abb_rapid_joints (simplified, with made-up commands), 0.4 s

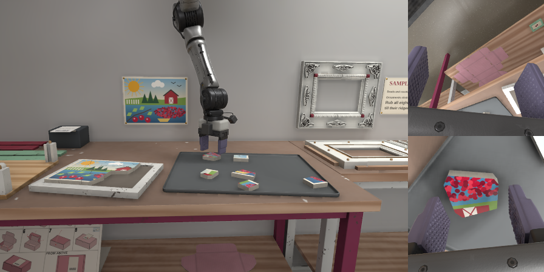R joints -55 47 -41 98 -24 -33 70, -150 -337 42, 0 0 -100, -15 99 0, 65. L joints 48 -2 -61 69 40 -96 56, 525 -64 276, 0 0 -100, 0 -100 0, 94. Torso joints 678. Base. Camera 530 309 292, -68 -70 -21, -71 70 1
T_ROB_R: MoveAbsJ [-55.5,46.7,-40.7,97.8,-24.0,-33.4,69.7], v10, fine, tool0;
T_ROB_R: g_MoveTo 64.9;
T_ROB_L: MoveAbsJ [47.9,-1.6,-61.1,69.0,40.1,-96.4,56.3], v10, fine, tool0;
T_ROB_L: g_MoveTo 94.0;
Set_torso [677.7];
Set_base [0.0,0.0,0.0];

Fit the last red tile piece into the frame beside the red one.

T_ROB_R: MoveAbsJ [-55.2,46.3,-40.7,97.1,-23.9,-33.2,69.7], v10, fine, tool0;
Set_base [0.1,0.0,0.0];
